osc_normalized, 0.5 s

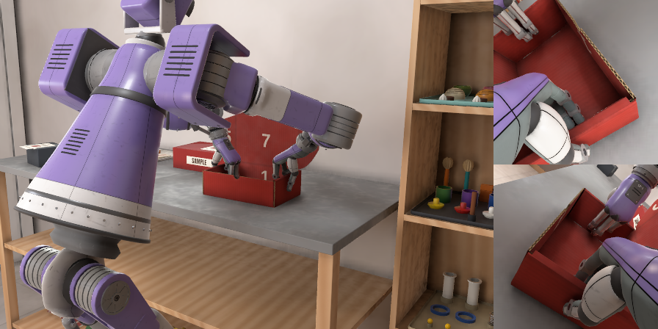R 526 -98 46, 2 0 -100, -4 100 0, 4, tips 15 35 124, 22 53 123, 5 54 121, -11 43 54. L 513 138 32, -2 29 -96, -8 95 29, 27, tips 15 -27 124, 24 -67 125, 6 -70 125, -10 -41 63. Base. Camera -741 -844 433, 80 56 -21, 58 -82 1

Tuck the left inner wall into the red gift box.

[0.000, 0.000, 0.000, 0.000, 0.000, 0.000, 1.00, 0.000, 0.000, 0.000, 0.000, 0.000, 0.000, 0.000, 0.000, 0.000, 0.000, 0.000, 0.000, 0.003, 0.025, 0.016, -0.071, -0.007, 0.010, 1.00, 0.013, -0.088, -0.058, -0.002, 0.036, -0.012, 0.000, 0.032, -0.005, -0.001, -0.006, -0.016, 0.000, 0.000, 0.000]
